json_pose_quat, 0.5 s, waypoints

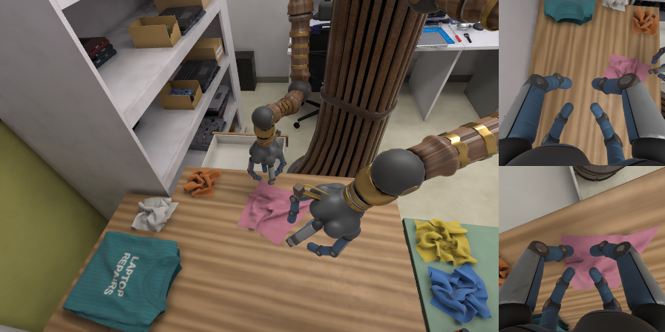R 570 28 877, 7 6 -100, 45 89 8, 50, tips 0 -35 179, 35 0 179, 0 35 179, -35 0 179. L 759 365 1099, 35 -39 -85, -12 -92 38, 59, tips 0 39 179, 40 0 179, 0 -39 179, -40 0 179. Base. Camera 1010 542 1699, -38 -55 -74, -74 66 -11
{"right": {"position": [0.570, 0.028, 0.877], "rotation": [0.028, 0.233, 0.971, 0.035], "gripper": 0.050, "thumb": [0.000, -0.035, 0.179], "index": [0.035, 0.000, 0.179], "middle": [0.000, 0.035, 0.179], "ring": [-0.035, 0.000, 0.179]}, "left": {"position": [0.759, 0.365, 1.099], "rotation": [0.200, 0.961, -0.025, 0.190], "gripper": 0.059, "thumb": [0.000, 0.039, 0.179], "index": [0.040, 0.000, 0.179], "middle": [0.000, -0.039, 0.179], "ring": [-0.040, 0.000, 0.179]}, "base": [0.000, 0.000, 0.000]}

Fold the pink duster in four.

{"right": {"position": [0.585, 0.009, 0.866], "rotation": [-0.002, 0.183, 0.983, 0.002], "gripper": 0.051}, "left": {"middle": [0.000, -0.040, 0.179]}}
